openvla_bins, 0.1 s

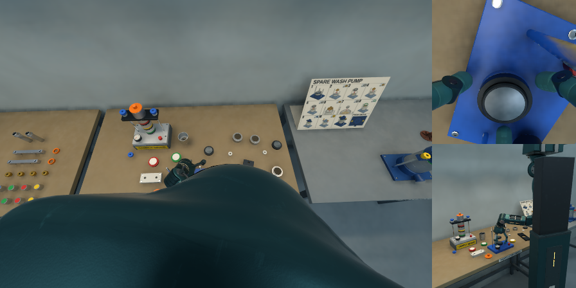R -141 169 837, 0 44 90, -12 89 -44, 76, tips 0 -46 153, 40 23 153, -40 23 152. Base. Camera 868, 0 -45 -89

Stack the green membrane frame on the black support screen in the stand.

128 127 125 128 129 130 132 128 128 128 128 128 128 128 128 128 128 128 128
